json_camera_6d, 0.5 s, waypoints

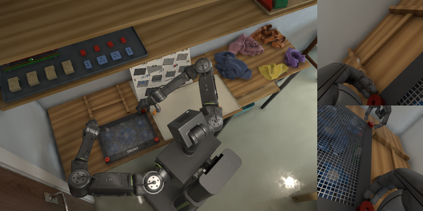R -96 35 1460, -2 46 89, -100 1 -3, 35, tips 13 16 105, 20 63 105, 5 63 105, -9 34 55, -18 33 49. L -379 141 1389, -3 48 88, 35 83 -44, 35, tips 12 -16 105, 20 -63 106, 6 -63 105, -8 -34 54, -18 -33 50. Base. Camera 1362, 4 -47 -88
{"right": {"position": [-0.096, 0.035, 1.460], "rotation": [0.028, 0.885, -0.464, -0.999, 0.014, -0.034], "gripper": 0.035, "thumb": [0.013, 0.016, 0.105], "index": [0.020, 0.063, 0.105], "middle": [0.005, 0.063, 0.105], "ring": [-0.009, 0.034, 0.055], "little": [-0.018, 0.033, 0.049]}, "left": {"position": [-0.379, 0.141, 1.389], "rotation": [0.936, -0.292, 0.197, 0.350, 0.827, -0.439], "gripper": 0.035, "thumb": [0.012, -0.016, 0.105], "index": [0.020, -0.063, 0.106], "middle": [0.006, -0.063, 0.105], "ring": [-0.008, -0.034, 0.054], "little": [-0.018, -0.033, 0.050]}, "base": [0.000, 0.000, 0.000]}

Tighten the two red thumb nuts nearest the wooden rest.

{"right": {"position": [-0.099, 0.032, 1.460], "rotation": [0.739, 0.609, -0.289, -0.673, 0.641, -0.370], "gripper": 0.035, "thumb": [0.013, 0.016, 0.105], "index": [0.020, 0.063, 0.105], "middle": [0.005, 0.064, 0.105], "ring": [-0.009, 0.034, 0.055], "little": [-0.017, 0.033, 0.050]}, "left": {"position": [-0.381, 0.139, 1.389], "rotation": [0.463, -0.773, 0.433, 0.885, 0.425, -0.189], "gripper": 0.035, "thumb": [0.013, -0.015, 0.105], "index": [0.020, -0.063, 0.106], "middle": [0.006, -0.064, 0.105], "ring": [-0.008, -0.034, 0.055], "little": [-0.017, -0.033, 0.049]}, "base": [0.000, 0.000, 0.000]}
